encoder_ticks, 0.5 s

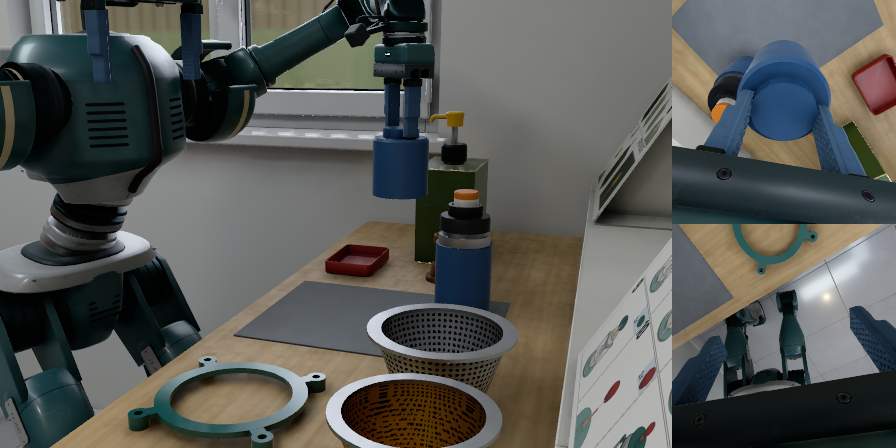R joints 146 39 -113 101 -47 98 -125, 377 -177 378, 0 0 -100, 0 -100 0, 110. L joints 130 44 -114 96 -61 92 105, 453 221 286, 0 -1 -100, -85 53 0, 53. Torso joints 335. Base. Camera 1041 -704 399, -59 77 -23, 79 61 -1
3707,2497,761,3193,1514,3164,630,110,3526,2547,750,3143,1350,3095,3243,53,335,0,0,2048

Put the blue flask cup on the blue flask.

3708,2497,761,3194,1514,3164,631,110,3514,2418,678,2853,1393,3119,3672,43,335,0,0,2048
